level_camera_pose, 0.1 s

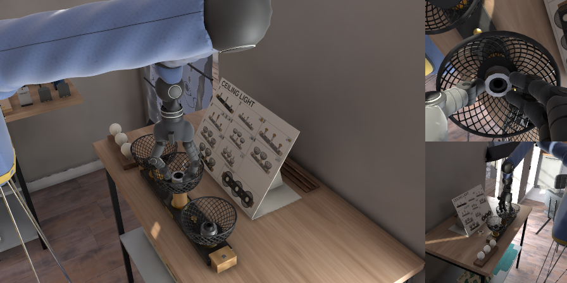R -115 730 935, 1 100 -9, 100 -2 -5, 33, tips 0 -28 176, 15 28 178, -15 26 178. Base. Camera 877, -1 55 83, 100 2 0
R471683484501600491600498495033t500500500i500500500m500500500 B500500500

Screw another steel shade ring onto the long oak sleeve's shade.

R471684484501600491600498495018t500508498i500494499m500494498
